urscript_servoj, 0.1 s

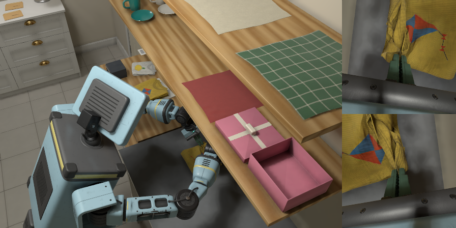R joints 110 21 -83 67 79 -62 -48, 697 -77 59, 35 32 -88, 93 1 37, 3. L joints 103 20 -72 73 69 -69 -43, 673 58 58, 34 -32 -88, -94 -1 -35, 4. Torso joints 368. Base. Camera 83 -955 1449, 27 65 -71, 91 -40 -2
servoj([1.9254, 0.3624, -1.4471, 1.1671, 1.3748, -1.0778, -0.8372]) # right
rq_move(247) # right
servoj([1.8054, 0.3513, -1.2599, 1.2803, 1.1960, -1.2060, -0.7466]) # left
rq_move(247) # left
set_torso([0.368])
set_base([0.000, 0.000, 0.0000])

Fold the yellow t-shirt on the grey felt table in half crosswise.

servoj([1.8962, 0.3481, -1.4469, 1.1275, 1.3595, -1.0405, -0.8643]) # right
rq_move(242) # right
servoj([1.7847, 0.3359, -1.2667, 1.2401, 1.1758, -1.1699, -0.7707]) # left
rq_move(255) # left
